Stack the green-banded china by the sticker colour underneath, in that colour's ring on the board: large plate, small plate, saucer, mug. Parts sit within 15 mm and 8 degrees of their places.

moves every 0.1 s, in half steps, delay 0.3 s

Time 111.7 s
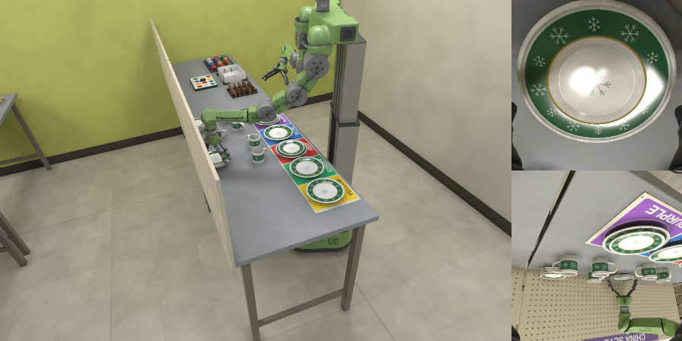C538 R520738803458574448578500437126t518399627i518602628m482602628r482398629e558684760 L428767629500600500420500560126t519585639i518415640m482415640r482586640e505696623

Lt500496503i500503502m500503502r500497502
Lt500491506i500508505m500509505r500491505
Lt500488506i500512506m500513506r500487506
Lt500489504i500512505m500512505r500488505
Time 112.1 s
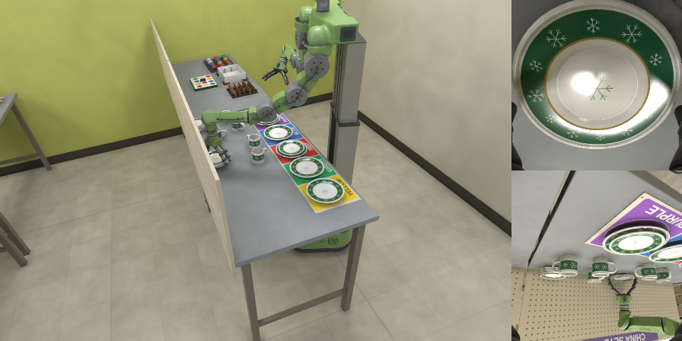C538 R520738803458574448578500437126t518399627i518602628m482602628r482398629e558684760 L428768629500600500421500561126t519585640i518415640m482415640r482585640e505697623

Lt500496501i500511503m500509503r500491503
Lt500503499i500501501m500501501r500500501
Lt500498501i500508503m500508503r500493503
Lt500491503i500514505m500515505r500485505
L502500499i500515505r500483505
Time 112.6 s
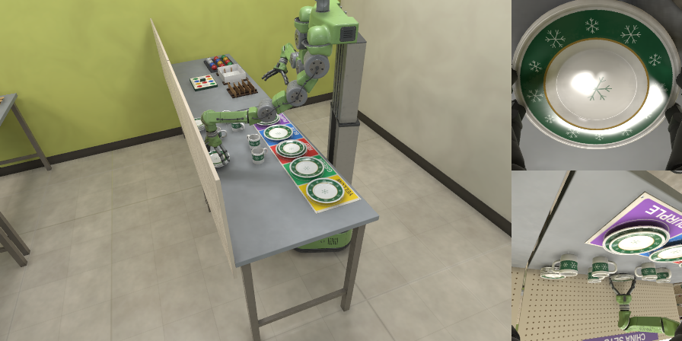C538 R520738803458574448578500437126t518399627i518602628m482602628r482398629e558684760 L428768629500600500420500561126t519576645i518425645m482424644r482576644e505697623

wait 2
L502492499m500515505
L503482498
L502468499
L503456498
L513442498505496497500
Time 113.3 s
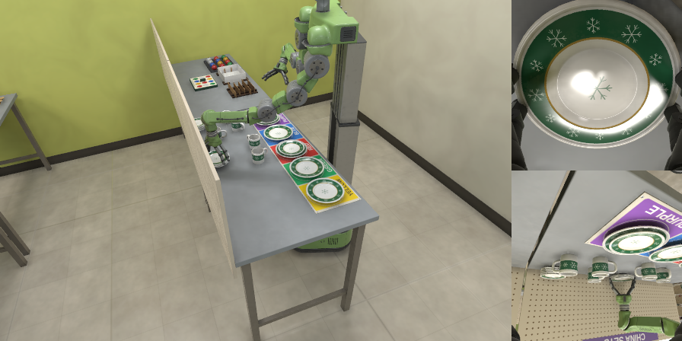C538 R520738803458574448578500437126t518399627i518602628m482602628r482398629e558684760 L428768629500600500420500561126t519576645i518425646m482425645r482576645e505696623

L524434500511490495500
L537442500516484491500
L548454498521478488500
L552462497524476485500
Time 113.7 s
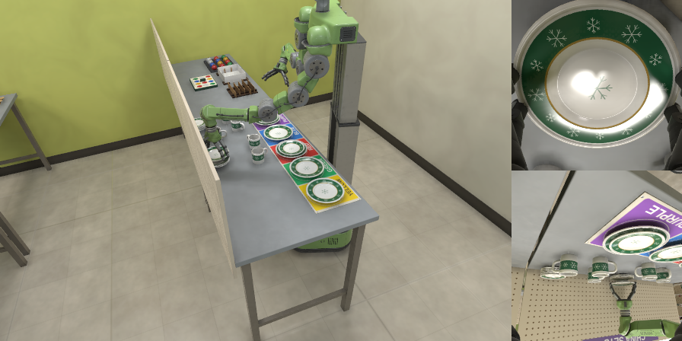C538 R520738803458574448578500437126t518399627i518602628m482602628r482398629e558684760 L429759629500600501420499560126t519576645i518425646m482425645r482576645e506696623

L552466500523476484500t499491503m500514504
L553468502522478482500
L553470499522478482500
L552472500522478482500
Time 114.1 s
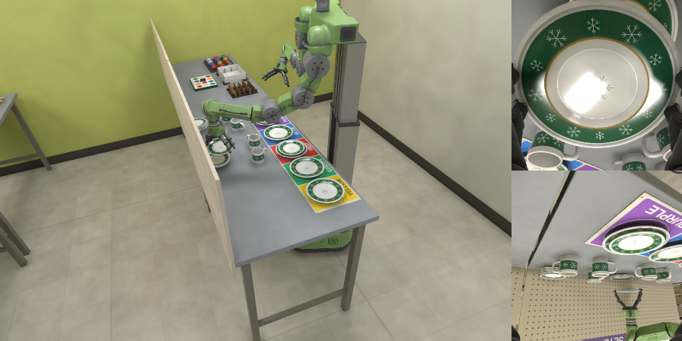C538 R520738803458574448578500437126t518399627i518602628m482602628r482398629e558683760 L438748629506599516412498547126t519576645i518425646m482425645r482576645e511697619

L549474499519480482500
L530482498513488488500
Le502490496
L502498499
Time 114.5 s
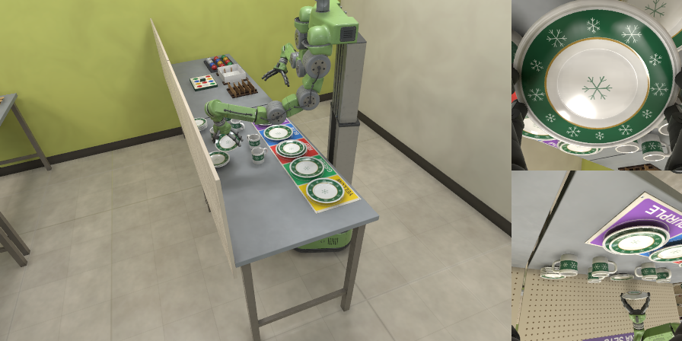C538 R520738803458574448578500437126t518399627i518602628m482602628r482398629e558684760 L449742630514594532405503532126t519576645i518425646m482425645r482576645e517697615

L502500499
hold
hold
hold
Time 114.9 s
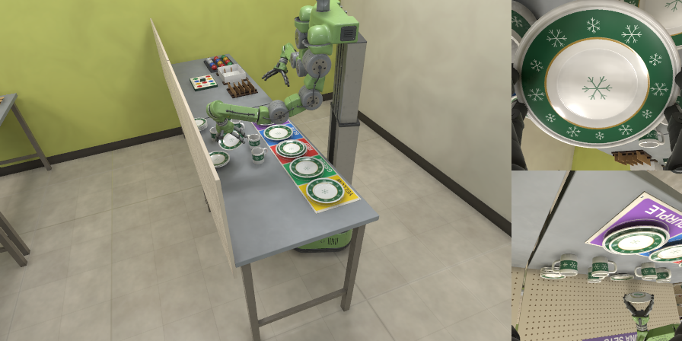C538 R520738803458574448578500437126t518399627i518602628m482602628r482398629e558683760 L453740630516591538404506527126t519576645i518425646m482425645r482576645e518695614

hold
L503498498
hold
Lt499490503i500513504
hold
B500500503
B500500514
B500500528
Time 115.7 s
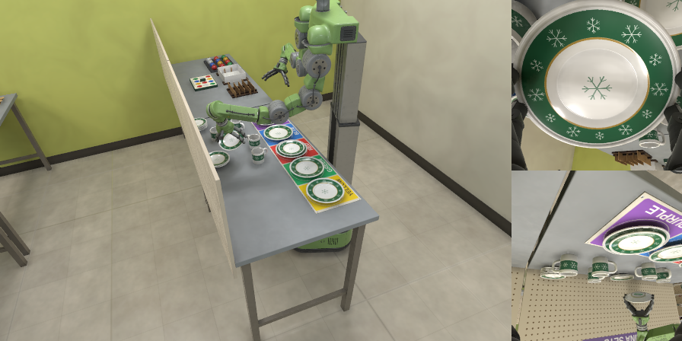C538 R520738803458574448578500437126t518399627i518602628m482602628r482398629e558683760 L453740630517591538404506527126t519575645i518425645m482425645r482575645e519695614

B499500543
L502500496 B499500554
B499500564
B500500570
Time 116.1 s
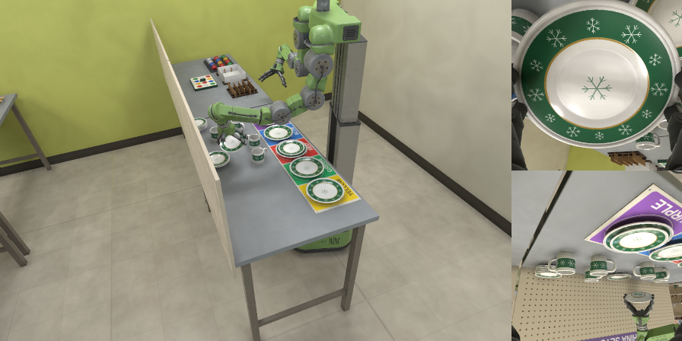C538 R513738800461574446581500442126t518399627i518602628m482602628r482398629e555683759 L456740623515591539403506522126t519575645i518425645m482425645r482575645e521695612

B499500573
B499500572
B499500569
B500500562
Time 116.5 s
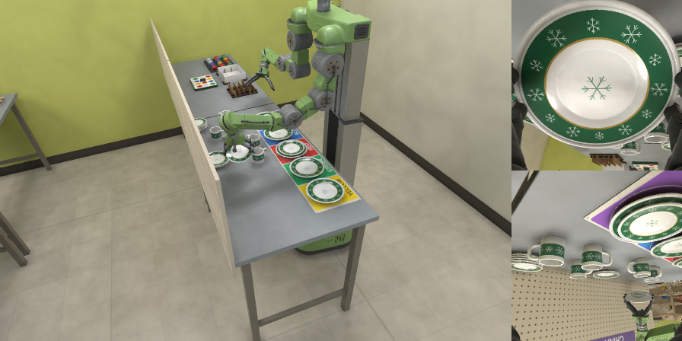C538 R489738783473574439591500459126t518399627i518602628m482602628r482398629e539683752 L467740599507591541400506502126t519575645i518425645m482425645r482575645e533696601

B500500552
B500500540
B499500526
B499500512
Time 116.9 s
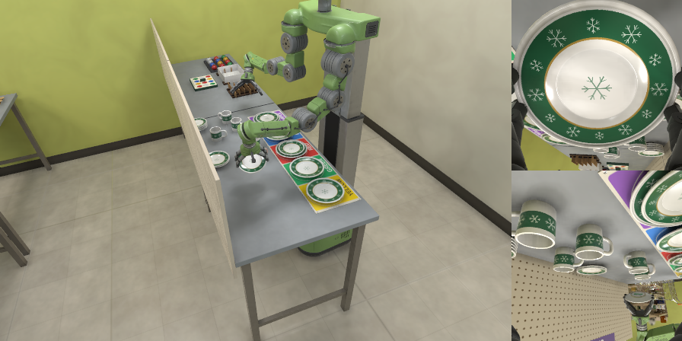C538 R468738761485574435598500478126t518399627i518602628m482602628r482398629e523683741 L484740577498591542402506482126t519575645i518425645m482425645r482575645e548696592

hold
hold
hold
hold
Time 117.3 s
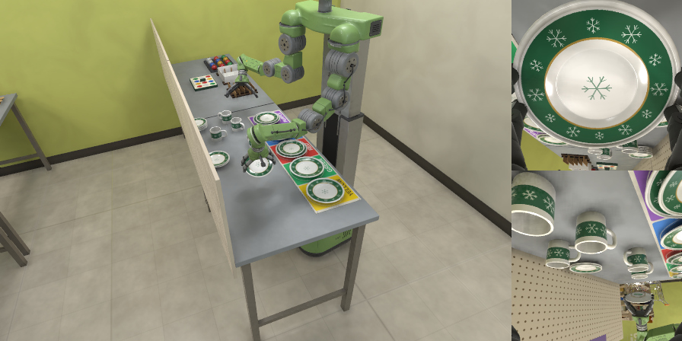C538 R462738754490575434599500485126t518399627i518602628m482602628r482398629e517683735 L490740570495591542403506476126t519575645i518425645m482425645r482575645e555696589

hold
hold
hold
hold
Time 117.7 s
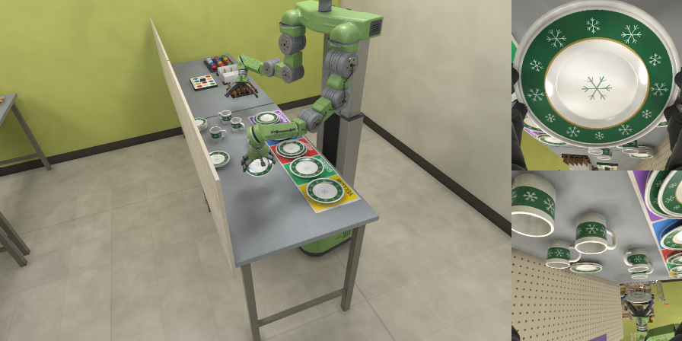C538 R462738754489574434599500484126t518399627i518602628m482602628r482398629e517683735 L490740571496591542403506476126t519575645i518425645m482425645r482575645e555696589

L521504519496500501500
L539510541492498499500
L556514554488498497500
L566516561486498498500t500489503i500512503m500514504r500486504
L575520564483498497500
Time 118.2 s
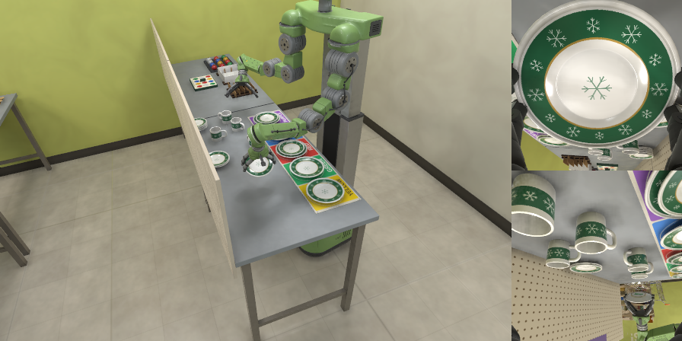C538 R462738754489574434599500484126t518399627i518602628m482602628r482398629e517683735 L492740572496591540403506476126t519575645i518425645m482425645r482575645e557697591

L582522559483498497500
L587524553485496496500i500513505m500515505
L593524547484496494500
L597524539482498496500
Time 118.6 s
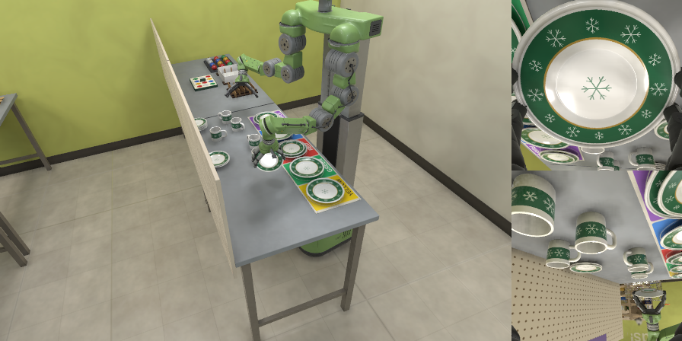C538 R463738754489574434599500484126t518399627i518602628m482602628r482398629e517683735 L505744584496595530404504473126t519575645i518424645m482424645r482575645e572704604

L599526532482498496500
L602526523482498496500
L602526515483496497500
L593532510486496498500
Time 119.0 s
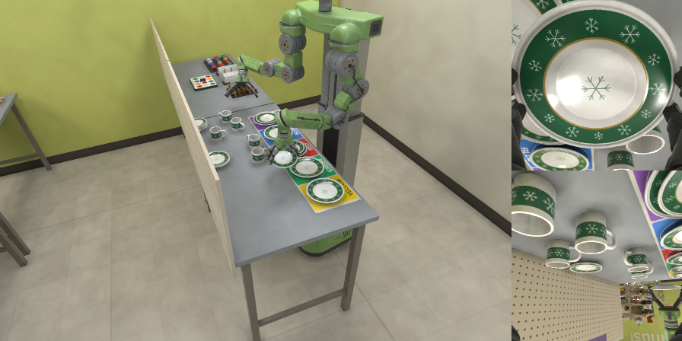C538 R462738754489574434599500484126t518399627i518602628m482602628r482398629e517683735 L524749594497599517405502470126t519574645i518424645m482424645r482574645e593709616

L578538503488498497500
L552546500e552486524
L526552499496500498500e527492513
L509544499
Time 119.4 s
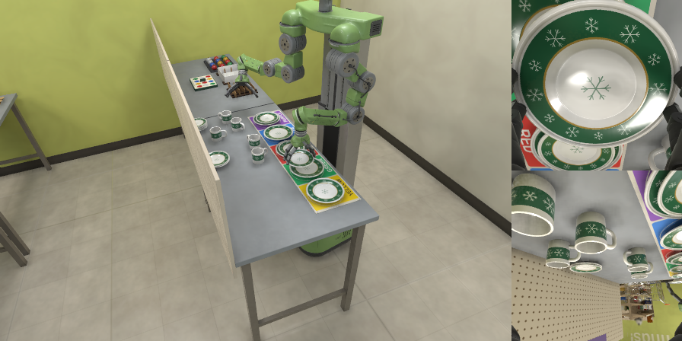C538 R463738754489574434599500484126t518399627i518602628m482602628r482398629e517683735 L546756598498600504406500467126t519574645i518424645m482424645r482574645e615709626

L502530499t500493502i500511503m500512504r500491503
L502514499t500498501i500503501m500504501r500497501
Lt500501500i500499500m500499500r500501500
L502500499t500501500i500498499m500499499r500501500
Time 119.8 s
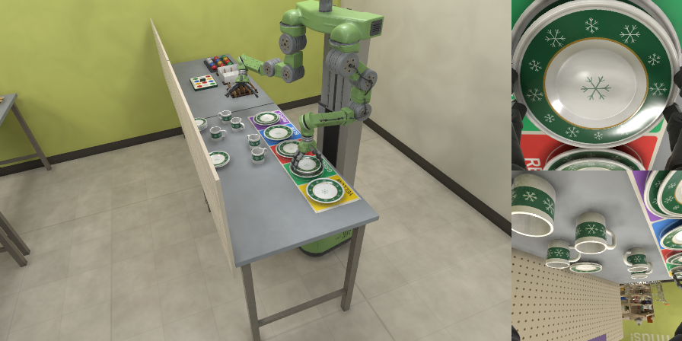C538 R463738754489574434599500484126t518399627i518602628m482602628r482398629e517684735 L553766598500600500406500467126t519574645i518424645m482424645r482574645e623708630

L502500499t500501500i500498499m500498499r500501500
Lt500503499i500497498m500497498r500503499
Lt500507496i500494496m500493496r500508496
Li500495497r500506496
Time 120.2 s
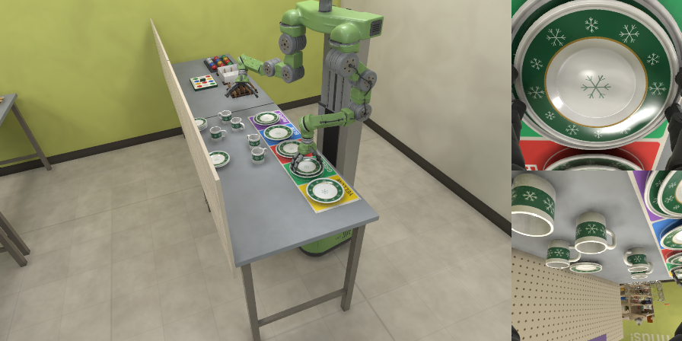C538 R463738754489574434599500484126t518399627i518602628m482602628r482398629e517683735 L553768598500600500406500467126t519576645i518423645m482422644r482576645e623708630

Lt499503498i500498499m500497498r500503498
Lm500500501
Li500501501m500502502
hold
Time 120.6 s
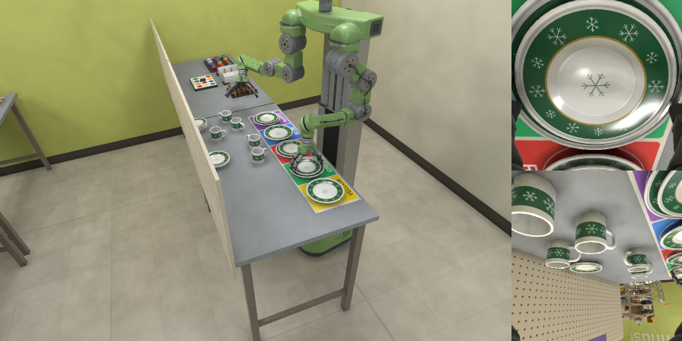C538 R463738754489574434599500484126t518399627i518602628m482602628r482398629e517683735 L553768598500600500406500467126t519582642i518417641m482416640r482582642e623708630

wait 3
L500500497
hold
L500500497
hold
hold
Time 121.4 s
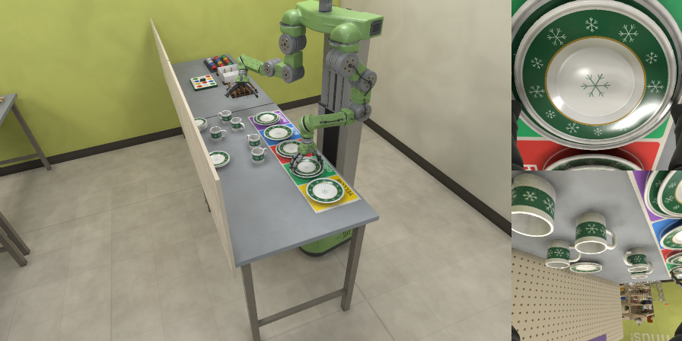C538 R463738754489574434599500484126t518399627i518602628m482602628r482398629e517683735 L553768598500600500406500467126t518582642i518418642m482418642r482582642e623708630

L502478499
L498456497
L478444494500504500500
L453448487500510500500t500503498i500497497m500497497r500503498
L428470478500516500500
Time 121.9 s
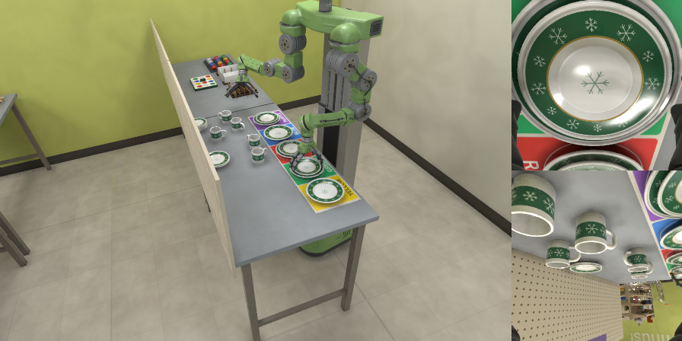C538 R463738754489574434599500484126t518399627i518602628m482602628r482398629e517683735 L553764598500600500406500467126t518582642i518418642m482418642r482582642e622708630

L410494474500520500500i500497498m500497498
L400504471502524499500
L400506471500524500500
L401506472501522502500
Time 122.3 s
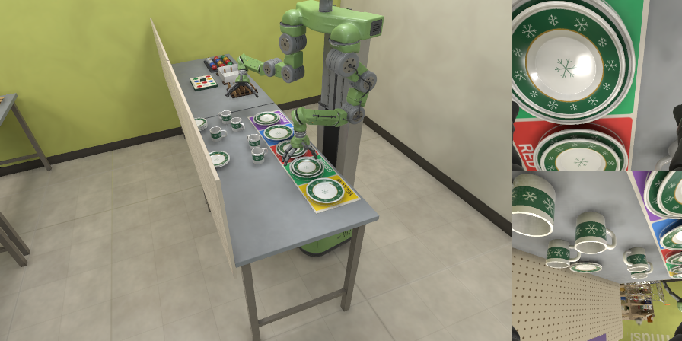C538 R463738754489574434599500484126t518399627i518602628m482602628r482398629e517683735 L541756595500600500403500476126t518585640i518416640m482416640r482585640e613708625

L403506474500522503500
L401504472500522503500
L401504472500522503500
L403506471500522503500
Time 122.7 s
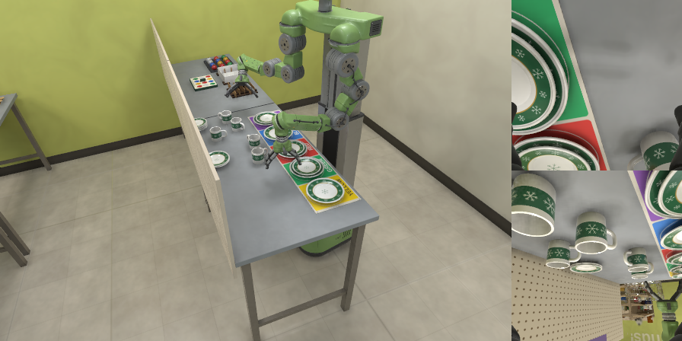C538 R462738754489574434599500484126t518399627i518602628m482602628r482398629e517683735 L516758588501600500400501495126t518585640i518414639m482415640r482585640e586710614

L403506471500524503500
L401506472500524503500
L403506474500522503500
L404506473500522503500
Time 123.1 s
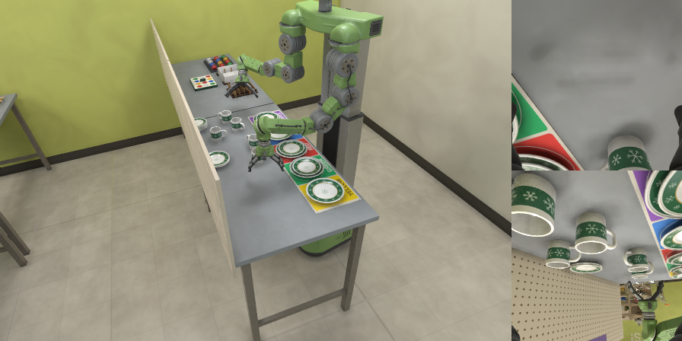C538 R462738754489574434599500484126t518399627i518602628m482602628r482398629e517684735 L497759583501600500400501510126t518585640i518415640m482415640r482585640e571709608

L408506475500522503500
L420504478500518503500
L437502481501514504500
L466502490501508504500
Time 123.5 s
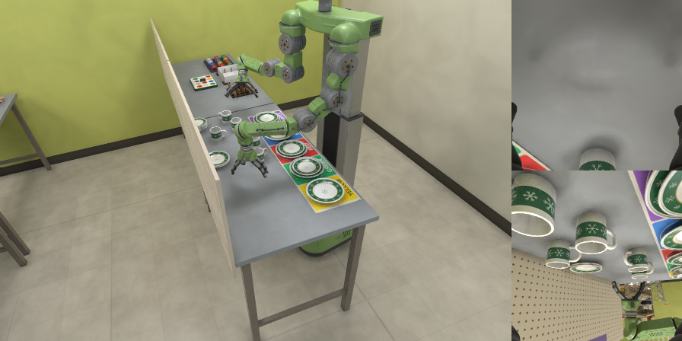C538 R462738754489574434599500484126t518399627i518602628m482602628r482398629e517683735 L473760577502600500404502529126t518585640i518415640m482415640r482585640e545699601

L492502496
hold
hold
hold
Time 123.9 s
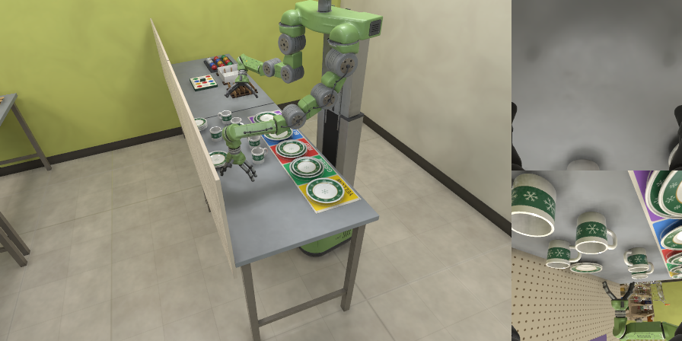C538 R462738754489574434599500484126t518399627i518602628m482602628r482398629e517683735 L463761575501600501406500535126t518585640i518415640m482415640r482585640e537694598

hold
B500497498
L502498499 B501488492
B502476484
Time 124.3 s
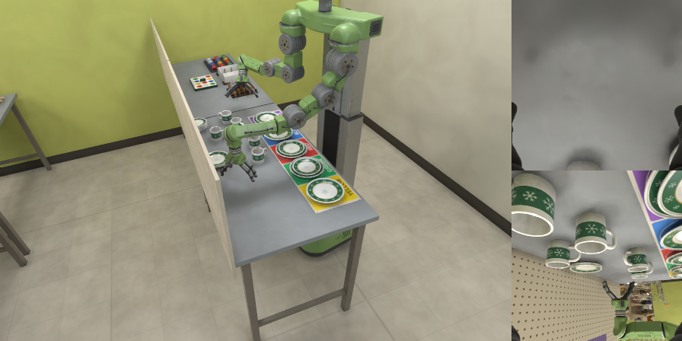C538 R463738754489574434599500484126t518399627i518602628m482602628r482398629e517683735 L464761575500600500406500535126t518585640i518415640m482415640r482585640e537695598

B502464477
B502456472
B503451469
B503451468
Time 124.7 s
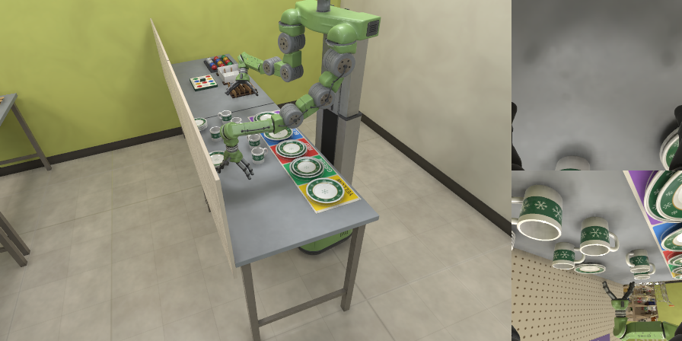C538 R462737762487575435598501481126t518399627i518602628m482602628r482398629e516683741 L458761583500600501408499538126t518585640i518415640m482415640r482585640e533694603

B502455471
B502463475
B501474482
B501486490
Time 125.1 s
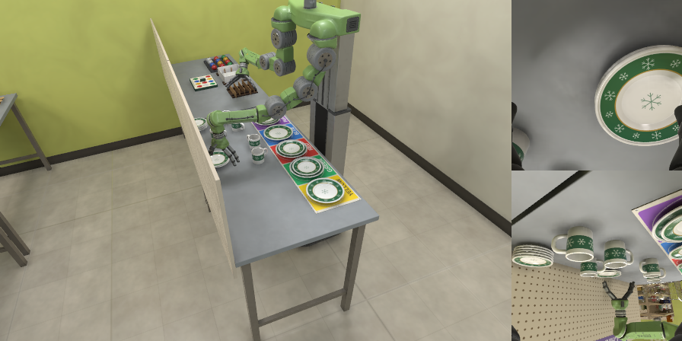C538 R459739793481574436596500472126t518399627i518602628m482602628r482398629e512683764 L438761615500600500411500547126t518585640i518415640m482415640r482585640e517694626

hold
hold
hold
hold
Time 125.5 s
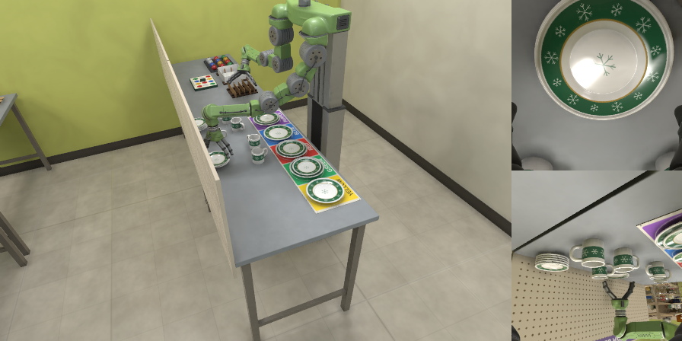C538 R461738807478574437595500468126t518399627i518602628m482602628r482398629e512683778 L431761630500600500414500551126t518585640i518415640m482415640r482585640e508695640

hold
hold
hold
hold
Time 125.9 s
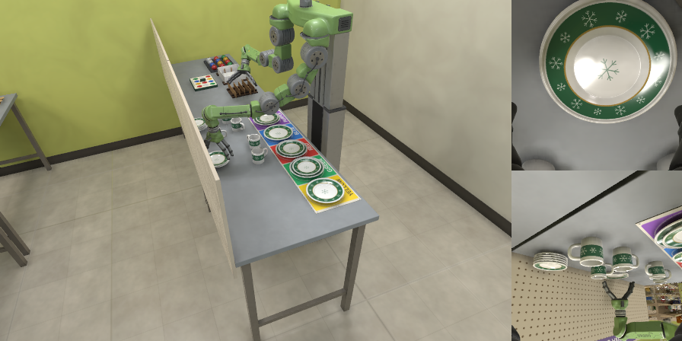C538 R461738805478575437595500468126t518399627i518602628m482602628r482398629e511683778 L431761629500600501414500550126t518585640i518415640m482415640r482585640e508694640

hold
L498498494500486500500
L492498496500474500500
L489500495500468500500
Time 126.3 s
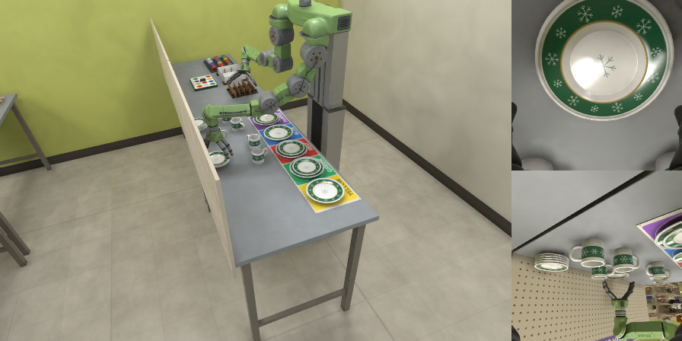C538 R461738806478574437595500468126t518399627i518602628m482602628r482398629e511683778 L431761630500600500414500550126t518585640i518415640m482415640r482585640e508694640

L489506495500470500500
L495524496500478500500
L498538497500488500500
L500538497
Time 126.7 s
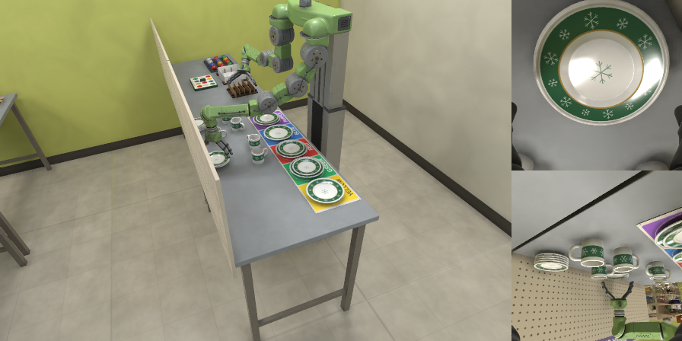C538 R460738806478574437595500468126t518399627i518602628m482602628r482398629e511683778 L429761628500600500406500533126t518585640i518415640m482415640r482585640e506693639

L503528498500500503500
L504516499500500503500
hold
hold
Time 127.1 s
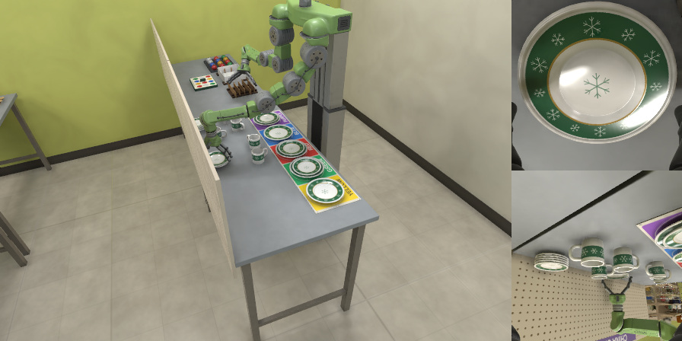C538 R461738806478574437595500468126t518399627i518602628m482602628r482398629e511683778 L428769628501600500403501526126t518585640i518415640m482415640r482585640e503692639

Lt500497503i500502502m500503502r500498502
Lt500491506i500508505m500508505r500492505
Lt500487507i500512507m500512507r500488507
Lt500489504i500513505m500512505r500487505
Lt500497500i500512503m500507502r500488503
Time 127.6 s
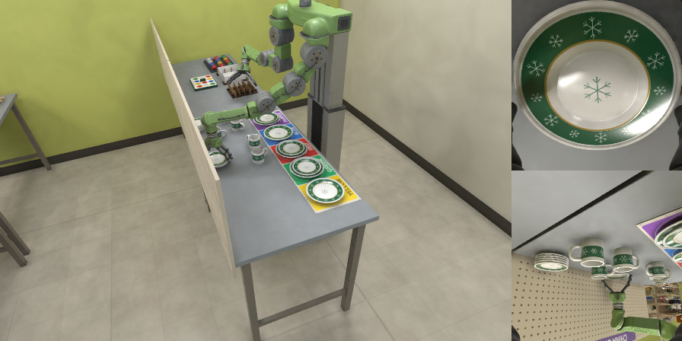C538 R461738806478574437595500468126t518399627i518602628m482602628r482398629e511683778 L428770628500600500403500526126t518584640i518415640m482415640r482585640e504693639

Lt500503498i500502501m500504502r500497501
Lt500497501i500508504m500511504r500490504
Lt500491503i500516505m500518506r500482506
Lt500489504i500517506m500519506r500480507
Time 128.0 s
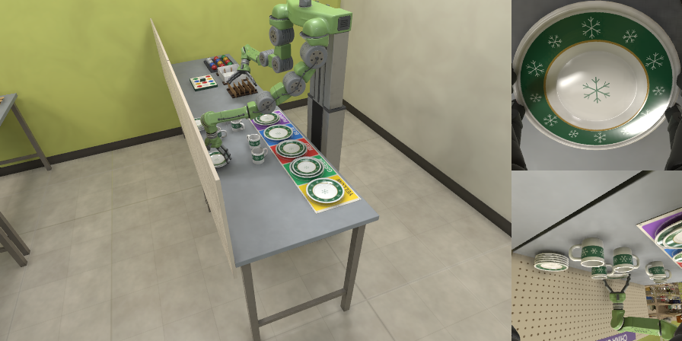C538 R461738806478574437595500468126t518399627i518602628m482602628r482398629e511683778 L428770628500600500403500526126t518575645i518424645m482423644r482576645e504693639

Li500516505m500517506
Lm500517505
hold
Li500515504
L503498500
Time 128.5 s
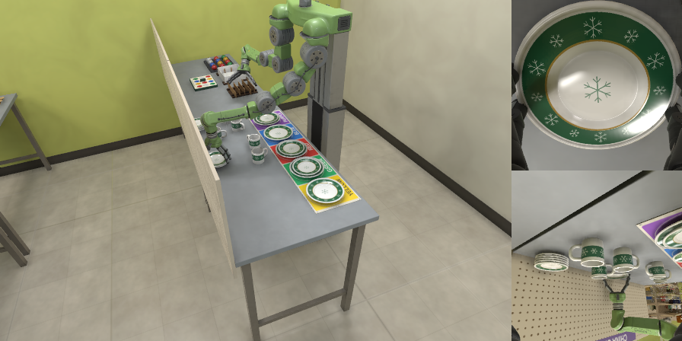C538 R461738806478574437595500468126t518399627i518602628m482602628r482398629e511683778 L428770628500600500403500526126t519576645i518426646m482425645r482576645e504693639

L503492500
L502482499
L502466499
L506452498
L516442498504498499500
L530436501510494500500
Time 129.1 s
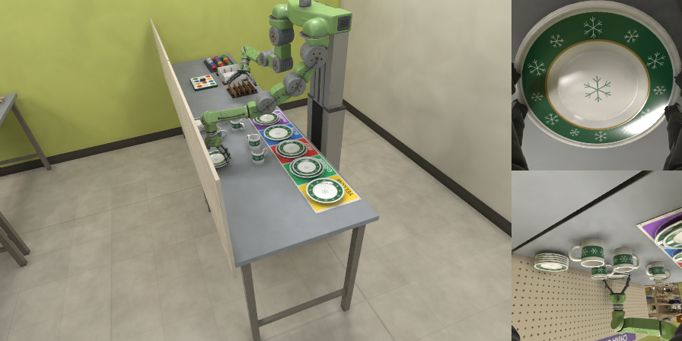C538 R460738806478574437595500468126t518399627i518602628m482602628r482398629e511683778 L428768628500600500403500526126t519576645i518426646m482425645r482576645e504693639

L556440502519490499500
L578448503525486497500
L590454502531484495500
L593458502533484494500
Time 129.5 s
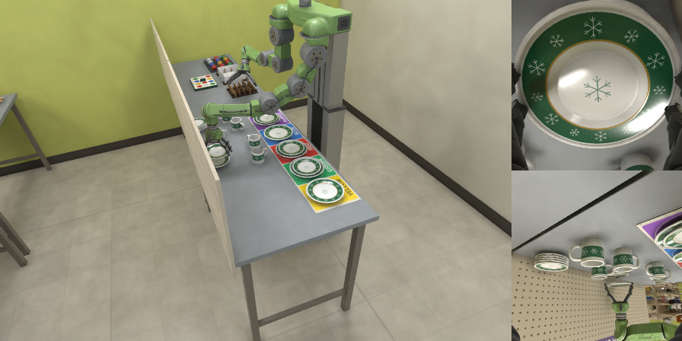C538 R460738806478574437595500468126t518399627i518602628m482602628r482398629e511683778 L433755629499600505403498523126t519576645i518426646m482425645r482576645e508694639

L591462504530484493500
L584464504527486493500t499489504i500514505m500516505
L571470503525488494500
L558476502523492494500
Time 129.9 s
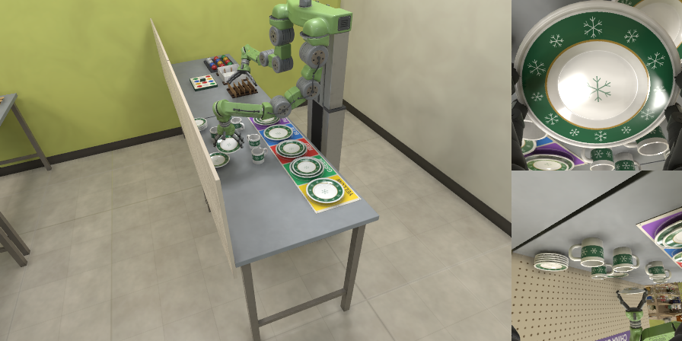C538 R461738806478574437595500468126t518399627i518602628m482602628r482398629e511683778 L451746630500597526401497511126t519576645i518426646m482425645r482576645e522699636

Re500502500 L534486500514496495500e520480498
hold
hold
hold
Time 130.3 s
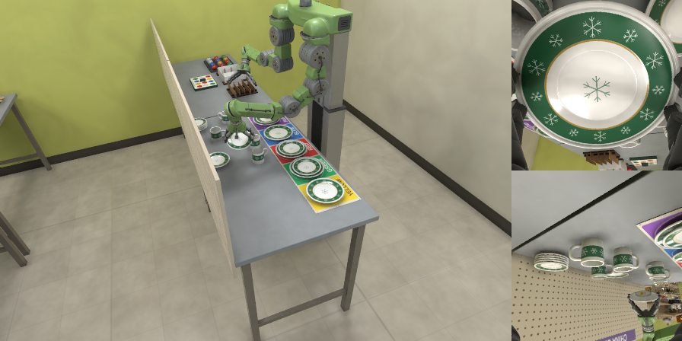C538 R461738806478574437595500468126t518399627i518602628m482602628r482398629e511683779 L465740631500591541400499502126t518575646i518425646m482424645r482576646e534699635

L521502478498498497500
L540504456495496496500
L556508440493494497500
L565510429492494499500
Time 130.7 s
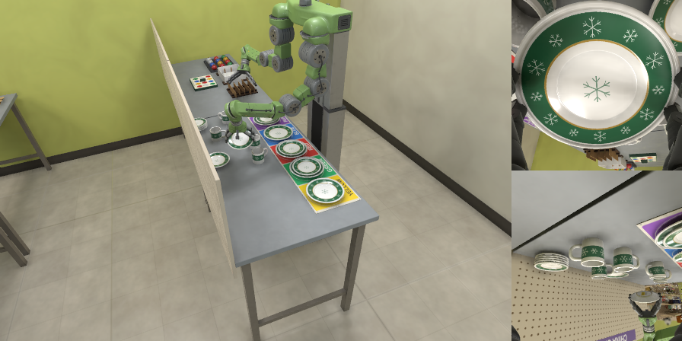C538 R460738806478574437595500468126t518399627i518602628m482602628r482398629e511684779 L466740631501591542400500502126t518575646i518425646m482424645r482576646e535697635

L569510421490494497500
L569510418489492495500
L569512418489492495500
L572514419489492498500
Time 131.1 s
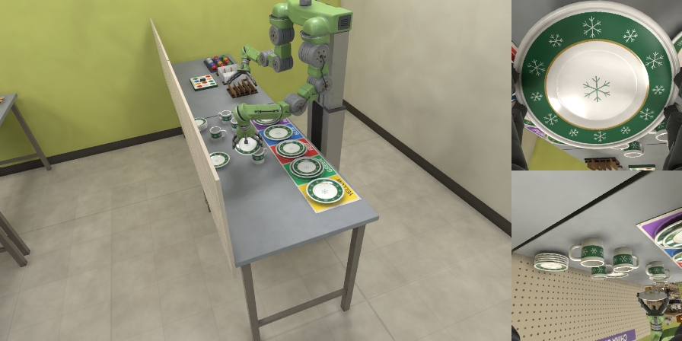C538 R461738806478574437595500468126t518399627i518602628m482602628r482398629e511684778 L478742617501593537400502498126t518575646i518425646m482424645r482576646e541696634

L575512419489492498500
L579512421489492495500
L581512425489492495500
L582512429488492497500
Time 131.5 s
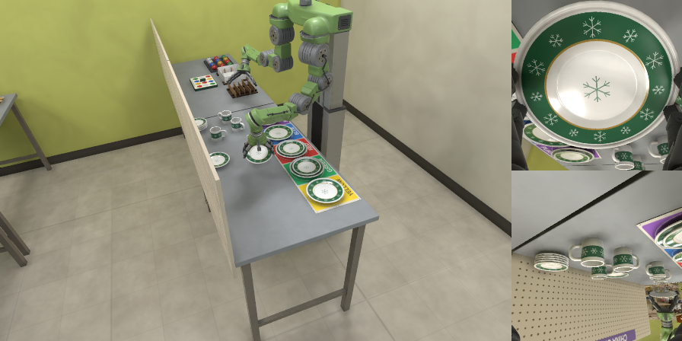C538 R460738806478574437595500468126t518399627i518602628m482602628r482398629e511684779 L492745599500595530400503491126t518575646i518425646m482424645r482576646e547695632

L586512431488494497500
L589512436489494498500
L593512441489492498500t499489503i501514504m501517505r501482505
L595514444488490497500
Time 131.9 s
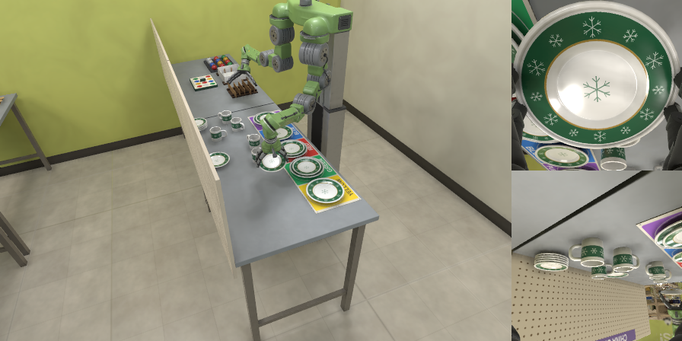C538 R461738806478574437595500468126t518399627i518602628m482602628r482398629e511684779 L509747583500597523401504485126t518575646i518425646m482424645r482576646e553695631

L595512447488492497500
L597512450489492498500
L599512453489492498500
L601512455489492498500
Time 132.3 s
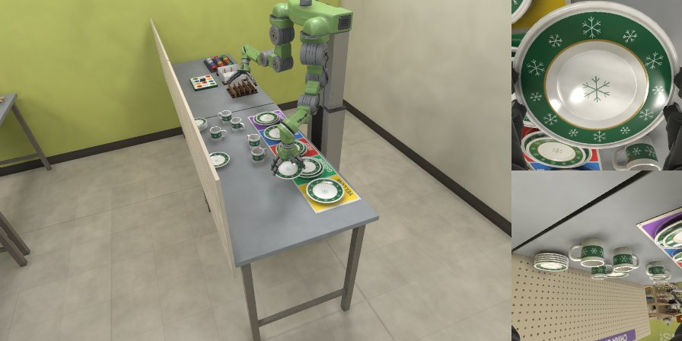C538 R461738806478574437595500468126t518399627i518602628m482602628r482398629e511684778 L529750570500599515402504478126t518574646i518425646m482424645r482575646e557696631

L601512455489492498500
L599512456489492498500
L591518459489492498500
L579528463492494499500
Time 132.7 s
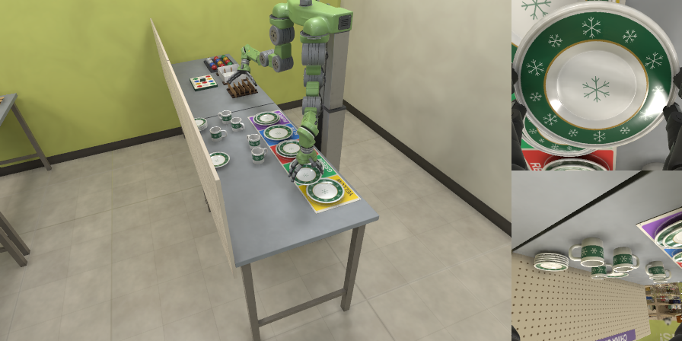C538 R461738806478574437595500468126t518399627i518602628m482602628r482398629e511684778 L553754558500600507404502471126t518574646i518425645m482423645r482575646e563699630

L556542475494496499500m501519506r501484505
L529548486496498498500
L511544495
L500532497497500500500t500492503i500511504m500514505r500488504
